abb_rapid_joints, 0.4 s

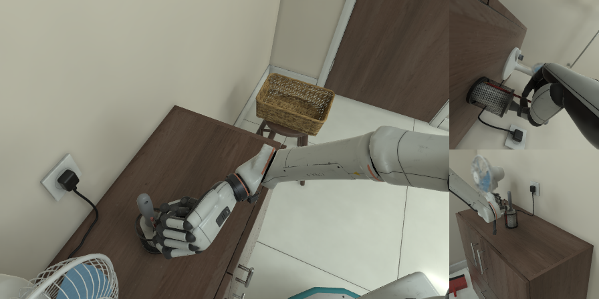R joints -27 22 118 70 84 116, 464 487 132, 43 86 -27, -89 45 0, 0, tips 24 55 155, 26 77 157, 9 63 91, -14 60 82, -31 58 74. Torso joints 460. Camera 150 459 797, 56 -24 -80, -35 -93 3
MoveAbsJ [-26.9,22.0,117.8,69.8,83.8,116.4], vmax, fine, tool0;
g_MoveTo 0.0;
Set_thumb [24.5,54.8,154.7];
Set_index [26.3,76.7,156.6];
Set_middle [9.3,62.8,91.4];
Set_ring [-14.5,59.8,81.7];
Set_little [-30.9,58.4,74.1];
Set_torso [460.3];

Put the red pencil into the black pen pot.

MoveAbsJ [-25.8,19.7,119.8,68.5,84.7,116.4], vmax, fine, tool0;
g_MoveTo 11.5;
Set_thumb [24.4,41.1,155.3];
Set_index [24.2,92.0,156.6];
Set_middle [9.3,62.3,100.2];
Set_ring [-14.5,59.1,87.6];
Set_little [-31.0,57.7,78.9];
